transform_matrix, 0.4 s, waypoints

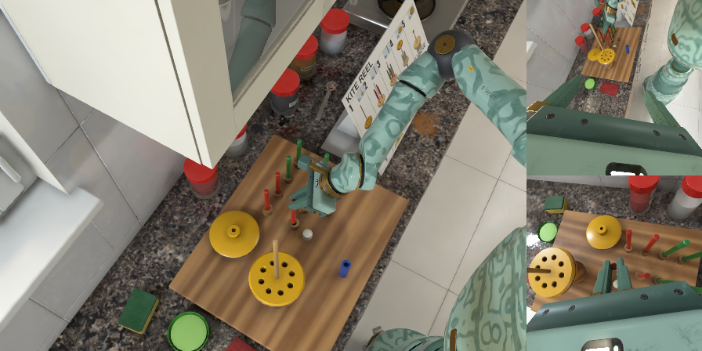R 479 -296 205, 61 4 -79, 5 -100 -1, 10. L 402 261 511, 7 -74 -67, -88 27 -39, 110. Camera 441 228 1325, 10 -46 -88, -99 -14 -3
right matrix: 0.792 0.046 0.609 0.479 0.029 -0.999 0.037 -0.296 0.610 -0.011 -0.792 0.205; gripper: 0.010
left matrix: -0.472 -0.879 0.068 0.402 -0.612 0.271 -0.743 0.261 0.634 -0.392 -0.666 0.511; gripper: 0.110

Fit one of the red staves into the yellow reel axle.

right matrix: 0.704 0.464 0.537 0.497 0.364 -0.886 0.288 -0.224 0.610 -0.007 -0.793 0.281; gripper: 0.000
left matrix: -0.472 -0.879 0.068 0.403 -0.613 0.271 -0.743 0.261 0.634 -0.392 -0.666 0.511
